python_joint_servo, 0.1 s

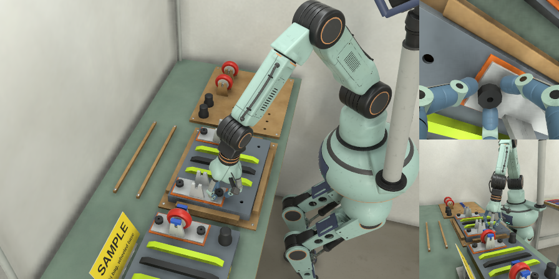R joints -35 25 107 -18 36 60, 404 269 51, 13 -2 -99, 97 -18 13, 29, tips 0 -22 146, 20 10 146, -20 13 147. Torso joints 234. Base. Camera 384 1141 1074, 5 -73 -68, -100 -7 1
arm.servo_j([-0.612, 0.437, 1.860, -0.322, 0.632, 1.041])
arm.gripper.move(0.029)
arm.move_thumb(0.000, -0.022, 0.146)
arm.move_index(0.020, 0.010, 0.146)
arm.move_middle(-0.020, 0.013, 0.147)
torso.move(0.234)
base.move(0.000, 0.000, 0.000)

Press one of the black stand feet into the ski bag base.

arm.gripper.move(0.031)
arm.move_thumb(0.000, -0.024, 0.146)
arm.move_index(0.021, 0.012, 0.146)
